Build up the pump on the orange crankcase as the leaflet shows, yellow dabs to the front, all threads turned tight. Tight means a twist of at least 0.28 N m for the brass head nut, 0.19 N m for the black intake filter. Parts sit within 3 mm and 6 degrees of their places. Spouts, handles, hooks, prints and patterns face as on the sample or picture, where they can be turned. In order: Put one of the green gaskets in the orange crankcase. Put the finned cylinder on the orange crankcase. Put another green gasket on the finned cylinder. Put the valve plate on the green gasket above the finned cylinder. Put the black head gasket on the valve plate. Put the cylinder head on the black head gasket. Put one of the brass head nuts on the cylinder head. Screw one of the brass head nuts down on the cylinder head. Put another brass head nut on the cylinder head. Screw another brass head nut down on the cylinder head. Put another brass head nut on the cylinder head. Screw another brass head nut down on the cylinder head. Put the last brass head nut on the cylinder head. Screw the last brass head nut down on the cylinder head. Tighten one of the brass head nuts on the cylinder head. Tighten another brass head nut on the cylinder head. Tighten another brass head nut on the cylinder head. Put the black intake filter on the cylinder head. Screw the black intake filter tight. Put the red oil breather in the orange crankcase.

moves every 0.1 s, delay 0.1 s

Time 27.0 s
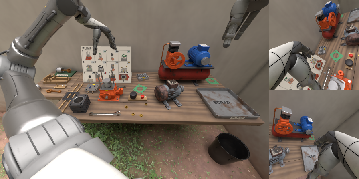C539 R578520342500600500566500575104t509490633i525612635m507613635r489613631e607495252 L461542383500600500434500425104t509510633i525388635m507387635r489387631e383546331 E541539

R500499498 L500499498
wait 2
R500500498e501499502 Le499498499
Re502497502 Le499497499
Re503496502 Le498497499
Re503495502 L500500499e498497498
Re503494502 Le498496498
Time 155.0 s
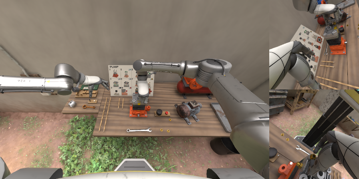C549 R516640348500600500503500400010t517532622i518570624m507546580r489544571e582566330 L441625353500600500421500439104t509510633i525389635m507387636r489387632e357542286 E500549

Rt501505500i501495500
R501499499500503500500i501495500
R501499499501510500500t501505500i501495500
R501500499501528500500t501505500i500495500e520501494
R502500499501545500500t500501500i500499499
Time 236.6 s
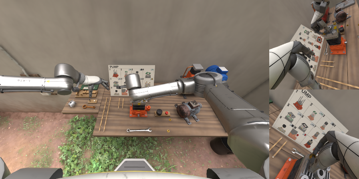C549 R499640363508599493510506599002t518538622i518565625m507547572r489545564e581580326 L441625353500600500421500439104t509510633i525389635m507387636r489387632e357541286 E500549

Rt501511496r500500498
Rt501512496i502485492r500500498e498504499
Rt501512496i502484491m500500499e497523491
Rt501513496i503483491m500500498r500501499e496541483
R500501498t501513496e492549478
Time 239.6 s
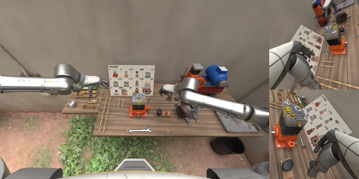C549 R557646355506600501433503574015t516529622i518573623m507547580r489544571e636586280 L441625353500600500421500439104t509510633i525389635m507387636r489387632e357541287 E500549

R520518452499479501500
R510519449499478501500
R504521447498478501500
R501526450498479501500
R500532453498479501500
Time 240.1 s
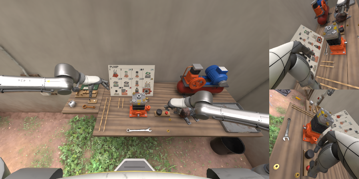C549 R564656331503600503410502544015t516529622i518573623m507547580r489544571e646574266 L441625353500600500421500439104t509510633i525389635m507387636r489387632e357541287 E500549

R499540460498478501500
R500544469498478501500
R500547479498480501500
R499544487498482501500
R499535492499486500500
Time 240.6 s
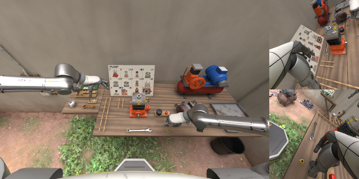C549 R564678314500600501400500509015t516529622i518573623m506547580r489544571e645576268 L441625354500600500421500439104t509510633i525389635m507387636r489387632e357541287 E500549

R499523496500490500500
R500511498500494500500
R500503499
hold
hold
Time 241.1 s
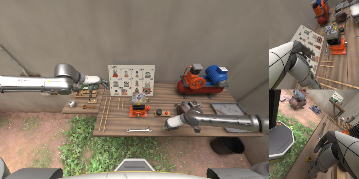C549 R564686313500600500400500496015t516529622i518573623m507547580r489544571e641580274 L441625353500600500421500439104t509510633i525389635m507387636r489387632e357541287 E500549

R499506499
R499512499500499499500
R499514499500498499500
R500512499
R500510498
R500508498
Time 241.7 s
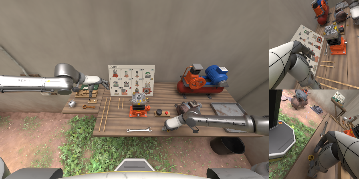C549 R564692313501600500400501494015t516529622i518573623m507547580r489544571e639584276 L441625353500600500421500439104t509510633i525389635m507387636r489387632e357541287 E500549

R500504499
R500501499500500500500
hold
Ri499500501
Rt500501500
Rt501505500i500496501
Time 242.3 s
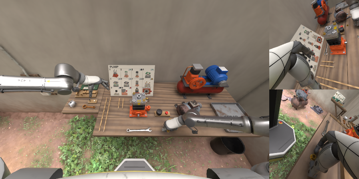C549 R564694313501600500400501494015t516529622i518573623m507547580r489544571e639585276 L441625353500600500421500439104t509510633i525389635m507387636r489387632e357541287 E500549

hold
Rt501504500i501495500
Rt501504500i501495500
Rt501504500i501495500
Rt501504500i500496500
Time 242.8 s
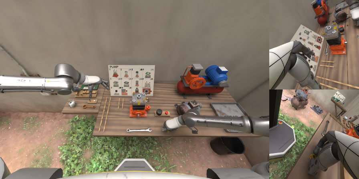C549 R564694313501600500400501494006t517535622i519567623m507547580r489544571e639585276 L441625353500600500421500439104t509510633i525389635m507387636r489387632e357541287 E500549

Rt501504500i500496500
Rt500501500i500499500
Rt500503499i500497499m500500499r500500499
Rt500506498i501494497m500500496r500500497
Rt500507497i501493497
Rt500507497i501492497m500500497r500500497
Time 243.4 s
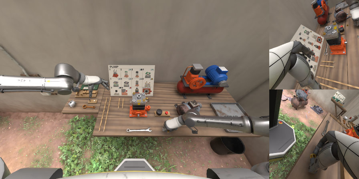C549 R564694313501600500400501494003t517537622i519565623m507547577r489544569e639585276 L441625353500600500421500439104t509510633i525389635m507387636r489387632e357541287 E500549

R501496499t500507497m500500497r500500497
R500490499500499500500t500507498m500500497r500500497
R499482500500495500500t500508498m500500497r500500497e501486509
R498475501500490500500t500508498m500500497r500501497e501482512
R495464505500484500500e499478517
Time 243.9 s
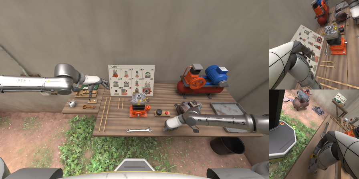C549 R564689313501600500401501490003t517537622i518565623m507547573r489544565e639582277 L441625353500600500421500439104t509510633i525389635m507387636r489387632e357541287 E500549

R491456508500479500500t500508497m500500497r500501497
R485451514499476500500
R481451518499475500500
R476452523499474500500t500508497m500501498r500501499
R473457526499474500500t500508497
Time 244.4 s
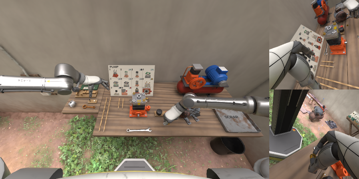C549 R558667320501600501411501453003t517537622i518565623m507547569r489545561e637571287 L441625353500600500421500439104t509510633i525389635m507387636r489387632e357541287 E500549

R470461530499474500500t500508497m500501499
R467465532499474500500t500508497r500501499e459492548
R465468534499475500500t500508497
R465471535500475499500t500508497
R464473536500475499500t500508497
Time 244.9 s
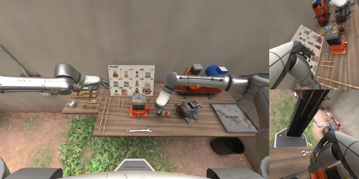C549 R542649336500600500441500420003t517537622i518565623m507548568r489547560e621567308 L441625353500600500421500439104t509510633i525389635m507387636r489387632e357541287 E500549

R464474536500474500500t500508497
R464475536500474500500t500508497
R465477535500475500500t500508497
R466481534501477499500t500508497e434491526
R469486531501479499500t500508497
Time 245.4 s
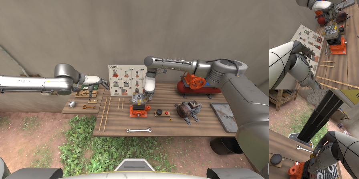C549 R524637354500600499482499402003t517537622i518565623m507548568r489547560e592564326 L441625353500600500421500439104t509510633i525389635m507387636r489387632e357541286 E500549

R477494523501484500500t500508497
R487502513501490500500t500508497
R496505506501495500500t500508497
Rt500508497
Rt500508497
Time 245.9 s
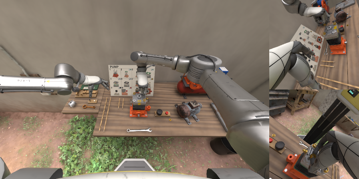C549 R516636363500600499503499400003t517537622i518565623m507548568r489547560e572563332 L441625353500600500421500439104t509510633i525389635m507387636r489387632e357541286 E500549

Rt500508497
Rt500510496i502491496r500500501
R502503498501500500500t501516494i503485493m500500501r500499501
R503506498t501519492i504482490
R503507498t501519492i503481490
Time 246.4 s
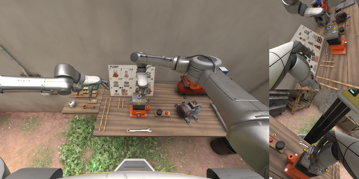C549 R516637363501600500503500400003t518537622i519565624m507548568r489546561e572563332 L441625353500600500421500439104t509510633i525389635m507387636r489387632e357541286 E500549

R502505499t501520492m500500499r500501499
R501503499t501519491
R501502498t502520492
R501503498t503520491
hold
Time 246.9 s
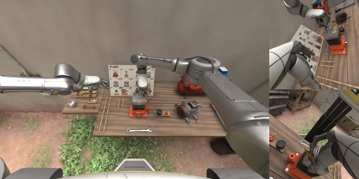C549 R516639363500600500503500400001t518538622i532562623m507548568r489547560e572565332 L441625353500600500421500439104t509510633i525389635m507387636r489387632e357541286 E500549

R501502499i491483489
hold
hold
Rt505519492i503482491
R499500499500501501500t505519492
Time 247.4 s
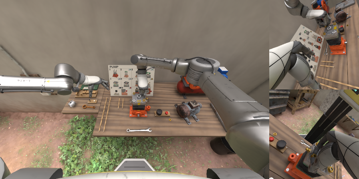C549 R516640363501600500503500400002t518539622i518565624m507548568r489547560e571566332 L441625353500600500421500439104t509510633i525389635m507387636r489387632e357541286 E500549

R500499499500507501500
R500499499500516500500
R501500499501532500500t505519492i501481490e522501496
R501500499501547500500t505518492
R501500499501555501500t505518492e548501487
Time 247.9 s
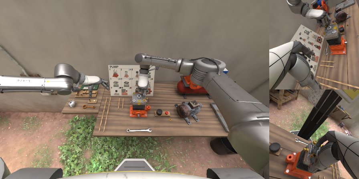C549 R516640363501600501472501404001t518539622i523565624m507548568r489547560e577566331 L441625353500600500421500439104t509510633i525389635m507387636r489387632e357541286 E500549

R502500498500557501500t506519492i499480489
R502500498500557501500t506519492e552497480
R502500499501557501500t506519492i500481489
R501500500501553501500t506519492i502482490e539488482
R502501501501548502500t506519492
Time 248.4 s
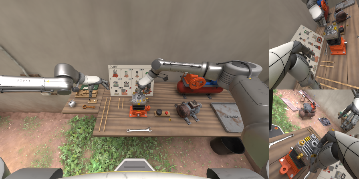C549 R517640364502600500404502471002t518539622i518565624m507548568r489547560e601564323 L441625353500600500421500439104t509510633i525389635m507387636r489387632e357541287 E500549

R502501501501545502500t506519492e525497485
R501501500501543501500t506519492e524525479
R501501499501544501500t506519492e518547476
R501501499501549501500t506519492
R501501499501554500500t506519492
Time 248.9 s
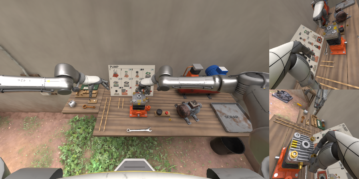C549 R517640363501600499412501547002t518539622i518565624m507548568r489547560e615569313 L441625353500600500421500439104t509510633i525389635m507387636r489387632e357541287 E500549

R501500499501557500500t506519492
R501500499501558500500t506519492
R501501499501558500500t506519492i504481490
R501500499501553499500t506519492
R502500499501534499500t506519492i504482490
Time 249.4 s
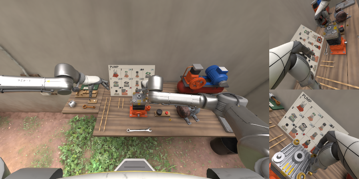C549 R517640363499600499491501600002t518539622i518565624m507548568r489547560e606595307 L441625353500600500421500439104t509510633i525389635m507387636r489387632e357541287 E500549

Rt506519492
Rt506519492i502481490
Rt506519492i497481488
Rt504513495i496482490
R502499500t501504499i502494498
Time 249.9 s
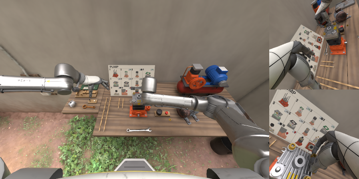C549 R516640363499600500511500599001t518539622i521565624m507548568r489547560e598601308 L441625353500600500421500439104t509510633i525389635m507387636r489387632e357541287 E500549

R502498499500499499500t500501500i504500500
R501497499500497499500t500500499
R501496500500490500500t500500499i501502500e510489502
R501496500500472500500t500500499i501501499e526478499
R502498500500455500500t500496500i499504500m500499504r500498504e537469496
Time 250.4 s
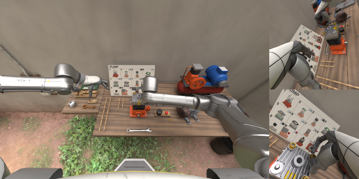C549 R517639363500600500501500600004t517536622i526565624m507548568r489547560e600599309 L441625353500600500421500439104t509510633i525389635m507387636r489387632e357541287 E500549

R502499500500446500500t499495500i497504500m500499507r500499505
R502498500500445501500t499495500i495504500m500498508r500499506
R501498500499445501500i495502500m500500507r500499506
R500498500499445501500t500499500m500500505r500499505
R500498500499448501500i497500500m500501504r500498504
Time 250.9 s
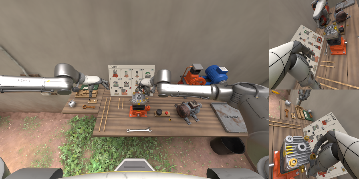C549 R516639363502600500420501560011t517531622i520570624m507547577r489545568e614580309 L441625353500600500421500439104t509510633i525389635m507387636r489387632e357541287 E500549

R501498501499452501500
R501497501499454501500
R499497499499453501500r500500501
R498497497499451501500
R498498498499447500500
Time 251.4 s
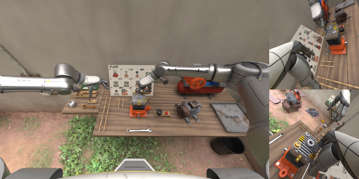C549 R517639364501600501402501480011t517531622i518570624m507547580r489543571e608562319 L441625353500600500421500439104t509510633i525389635m507387636r489387632e357541286 E500549

R498499498499445500500
R498500498499444500500e443506522
R499501497499444499500
R499500497499444498500
R500500497499456498500e454499511
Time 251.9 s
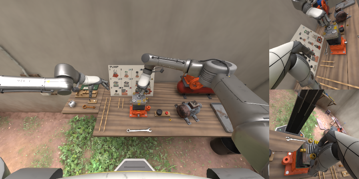C549 R516640363499600501459501409011t517531622i518570624m507547580r489543571e586566328 L441625353500600500421500439104t509510633i525389635m507387636r489387632e357541286 E500549

R500499498499477499500
hold
hold
hold
hold
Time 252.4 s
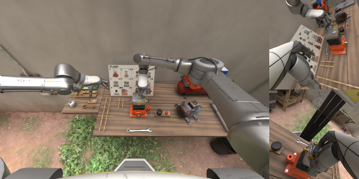C549 R516639363500600500488500401011t517531622i518570624m507547580r489543571e575566331 L441625353500600500421500439104t509510633i525389635m507387636r489387632e357541286 E500549

R501499499501506500500t500501501i500498500
R501499499501513500500t501504501i501495500
R502499499500517500500
R502499498500517500500t501506500i500495500
R502499499500517501500t501506500i499499500
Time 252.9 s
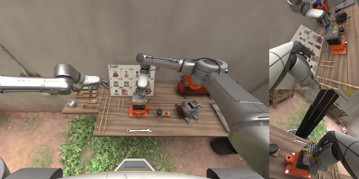C549 R516639363501600500471500404006t517535623i519566624m507547580r489543571e578566330 L441625353500600500421500439104t509510633i525389635m507387636r489387632e357541286 E500549

R501500499500517501500t500502499i500498499
R501500499500517501500t500506498i501493497m500500499r500500499e513500496
R501499498500517500500t501510495i502488494m500500496r500500497
R502498498500514500500t500508497i501492496
R502499498500514501500t501509497i502491496m500500497r500500497
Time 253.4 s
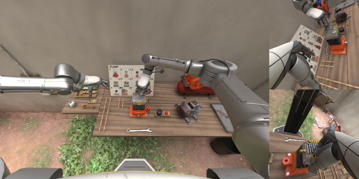C549 R516640363501600500444501417003t517537622i519564623m507547577r489544570e586566328 L441625353500600500421500439104t509510633i525389635m507387636r489387632e357541286 E500549

R502499499501527501500t501511496i502490495m500500497r500500497
R502499499501542500500t501513495i502489495m500500497r500500497e538497485
R503499499501551501500t501514495i502488494m500500497r500500497
R504499499500553501500t501515494i502487493m500500497r500501497
R503499499500550501500t501515494m500500497r500501497e534487483
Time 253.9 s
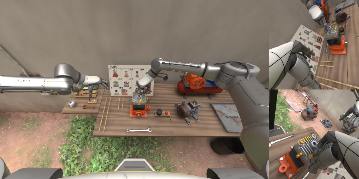C549 R516640364501600501406501466002t517537622i519564623m507547573r489544565e601565322 L441625353500600500421500439104t509510633i525389635m507387636r489387632e357541286 E500549

R503500498501546501500t501514494m500500497r500501497e528492484
R502500497501545501500t501514494m500500497e524522479
R501499497501546501500t501514495m500501498r500501498e519546475
R501499497501549501500t501514495m500501498
R501499497501551501500t501514494r500502499
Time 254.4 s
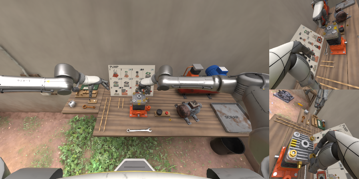C549 R517640363502600500411502546003t517537622i519564623m507548568r489545561e615570312 L441625353500600500421500439104t509510633i525389635m507387636r489387632e357541286 E500549

R500499497501553501500t501514494
R500499497502554501500t501514494
R500499497502554500500t501514494
R499499498501553500500t501514494
R499499498501540500500t501514494
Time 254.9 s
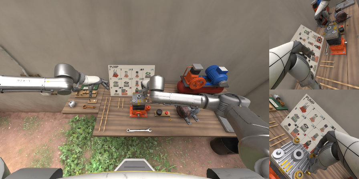C549 R517640363500600500484500599003t518538622i519565623m507548567r489547560e607595306 L441625353500600500421500439104t509510633i525389635m507387636r489387632e357541286 E500549

R500499498501521500500t501514494
R500499499t501514494e492501504
Rt501514494
Rt500514495
Rt500513495i502487494
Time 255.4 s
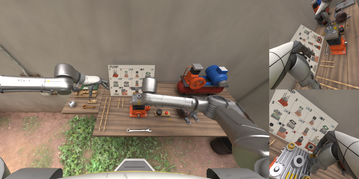C549 R517640363500600501511499599003t517537622i519565623m507548567r489547560e598601308 L441625353500600500421500439104t509510633i525389635m507387636r489387632e357541287 E500549

Rt500506498i501494498
R500499499500499499500t500500499i500500501
R500498499500497499500t500499500i500501500
R500496499500495500500t500499500
R501496499500482500500t500499500i500501499
R501497500500462500500t500498500i500501499
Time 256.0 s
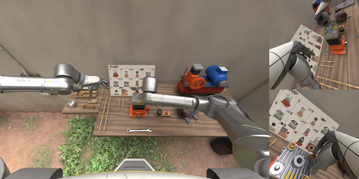C549 R517639363500600500505500600005t517536622i518566624m507548567r489547560e599600308 L441625353500600500421500439104t509510633i525389635m507387636r489387632e357541286 E500549

R502498500500447500500t499496500i499504499e541463496
R502498499500442501500
R502499499499442501500i500502500m500499503r500499503
R501499500499444501500i500500501m500498507r500499505
R501498501499447501500t500499500m500499509r500499506
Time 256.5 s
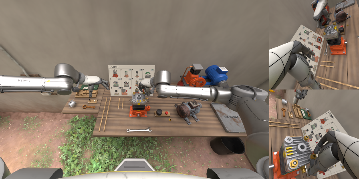C549 R517639363502600500424501565010t517532622i518570623m507548569r489546562e614583308 L441625353500600500421500439104t509510633i525389635m507387636r489387632e357541287 E500549

R500497501500451501500r500499506
R500497502500453501500m500501505r500498505
R500498500499451500500m500500504r500498504
R499497498499448500500
R498498497498445500500
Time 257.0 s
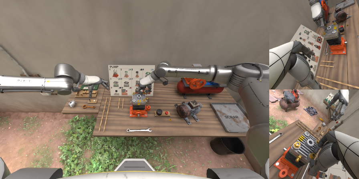C549 R517639364501600502401502483010t517532622i518570624m507547579r489544570e609563318 L441625353500600500421500439104t509510633i525389635m507387636r489387632e357541287 E500549

R498499498498443500500r500500501
R498499498499442500500
R498500497499442499500e439501521
R499501497499441498500
R500500497499444498500
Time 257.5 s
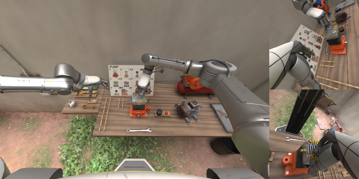C549 R516640363499600501460501408010t517532622i518570624m507547580r489543571e586567328 L441625353500600500421500439104t509510633i525389635m507387636r489387632e357541286 E500549

R501499498499462499500
R501499498500483499500
hold
hold
hold
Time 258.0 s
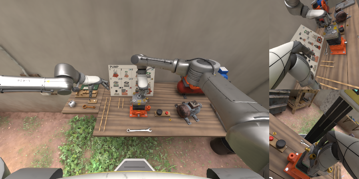C549 R516640363500600501503501400010t517532622i518570624m507547580r489543571e572567331 L441625353500600500421500439104t509510633i525389635m507387636r489387632e357541286 E500549

hold
R501499499500504500500t500503500i500497500e499498500
R501499499500508500500t501505500i501495500e501498500
R502499499500510500500i501495500
R502500498500511500500t501505500i501495500
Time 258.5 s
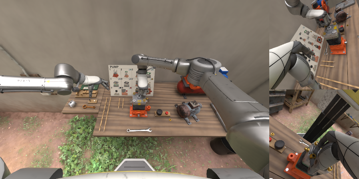C549 R516640363500600501496501400005t517535622i519566624m507547580r489543571e573566331 L441625353500600500421500439104t509510633i525389635m507387636r489387632e357541286 E500549

R502499498500511500500t501505500i500499500
R501499499500513500500t500503499i500497498
R501499499500527500500t501508497i501492496m500500497r500500497
R502500499501543501500t501513494i502486493e536503491
R503500499501553501500t501514494i502486493m500500496r500500497
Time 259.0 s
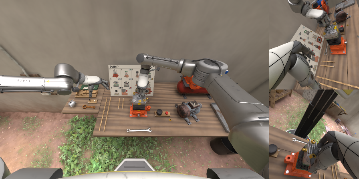C549 R516640363501600500463501407002t517537622i519564623m507547578r489544570e579567330 L441625353500600500421500439104t509510633i525389635m507387636r489387632e358541286 E500549

R503499499500555501500t501515494m500500497r500500497e550499482
R503499499500555501500t501515494m500500497r500500497
R503500499501555501500t501515494m500500497r500500497
R503500498501552501500t501515494m500500497r500500497e539489481
R503500498501548502500t501515494m500500497r500501497
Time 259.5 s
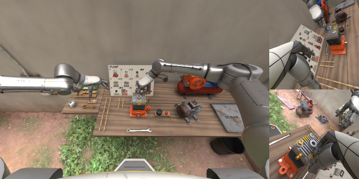C549 R516640364502600501403502477002t517537622i519564623m507547573r489544565e603565321 L441625353500600500421500439104t509510633i525389635m507387636r489387632e357541286 E500549

R502500497500545502500t501515494m500500497r500501497e525513481
R502500497500545502500t501515494m500500497e522540475
R501500496501548501500t501513495i503486493m500501497r500501498
R501500496502552500500t501513495
R500500496502554500500t501513496i503485493m500501499r500501499
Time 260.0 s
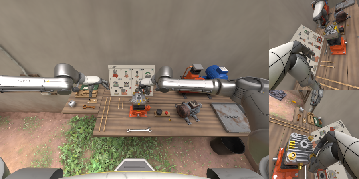C549 R517640363501600499417501555001t518539621i519565624m507548569r489545561e615574310 L441625353500600500421500439104t509510633i525389635m507387636r489387632e357541286 E500549

R500500497501555501500t500512496m500501499r500501499
R500500497501555500500t500512496
R499500497501556500500t500513495
R499500497501546499500t500513495
R499499498501526499500t500513495
